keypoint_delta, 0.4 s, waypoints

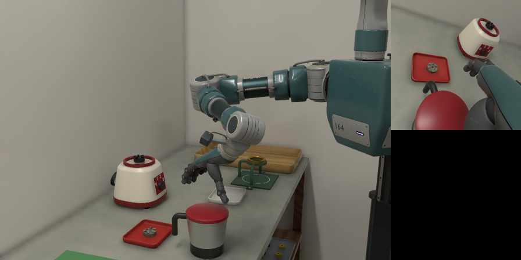R 21 416 1012, -11 99 -8, -60 -1 80, 96, tips 15 -34 108, 21 128 109, 4 129 110, -13 128 106, -31 124 85. Base. Camera 579, 0 23 97, 100 0 0

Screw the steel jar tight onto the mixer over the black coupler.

R505506494500499503500501492t501501501i500499501m500499501r500499501l500500500 B500500500
